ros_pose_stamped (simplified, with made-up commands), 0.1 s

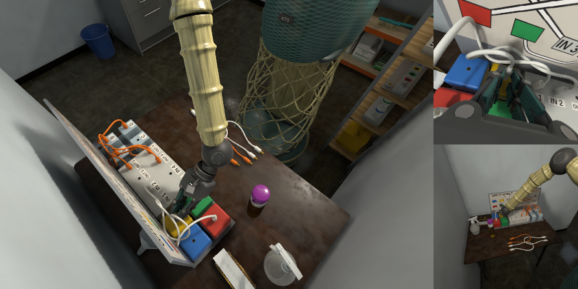R 918 124 123, 75 -6 -66, -8 -100 0, 15. Base. Camera 951 336 801, -36 -35 -86, -65 76 -4
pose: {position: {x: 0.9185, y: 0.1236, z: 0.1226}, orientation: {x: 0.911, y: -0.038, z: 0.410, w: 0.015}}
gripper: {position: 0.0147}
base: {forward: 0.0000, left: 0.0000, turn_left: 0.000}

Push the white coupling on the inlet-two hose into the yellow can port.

pose: {position: {x: 0.9190, y: 0.1233, z: 0.1216}, orientation: {x: 0.911, y: -0.038, z: 0.410, w: 0.015}}
gripper: {position: 0.0000}
base: {forward: -0.0001, left: 0.0000, turn_left: 0.000}
